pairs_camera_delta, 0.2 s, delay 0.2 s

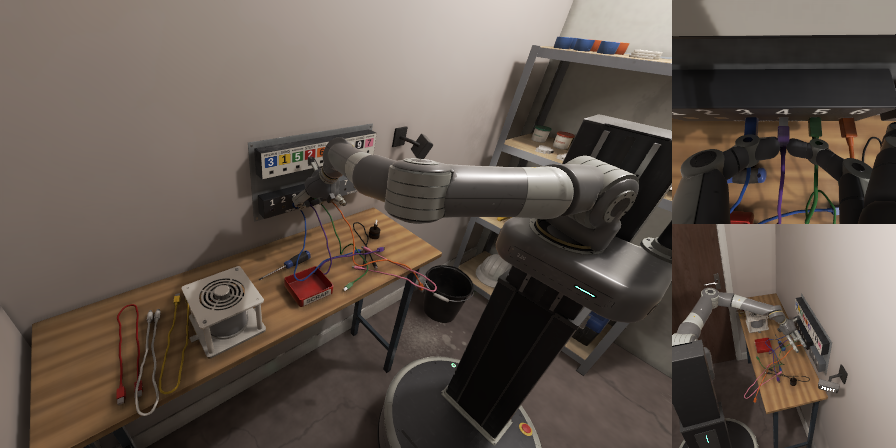R -93 -68 1136, -39 45 81, 82 -23 52, 8, tips 0 -17 157, 30 126 155, 0 14 160, -30 126 156. Base. Camera 1562, 7 -83 -55

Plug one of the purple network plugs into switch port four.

position x=-4 y=-3 z=+4 rotation rx=+0.0 ry=-0.2 rz=+0.1 grip=-8 thumb thumb_x=+0 thumb_y=+19 thumb_z=-11 index index_x=+0 index_y=-1 index_z=+1 middle middle_x=+0 middle_y=-31 middle_z=-21 ring ring_x=+0 ring_y=+0 ring_z=+0 | base forward=+0 left=+0 turn_left=+0.0
